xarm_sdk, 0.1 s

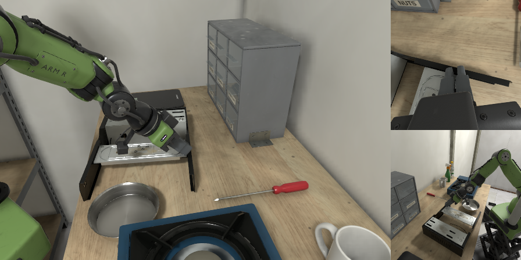R 229 510 939, 29 57 -76, 89 -46 0, 7. Camera 563 84 1335, -48 69 -54, 83 56 -2
arm.set_servo_cartesian([229.4, 509.8, 939.4, -179.9, -40.2, 62.7])
arm.set_gripper_position(65)

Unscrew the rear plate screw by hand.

arm.set_servo_cartesian([230.5, 509.4, 939.0, -179.8, -40.1, 69.9])
arm.set_gripper_position(4)
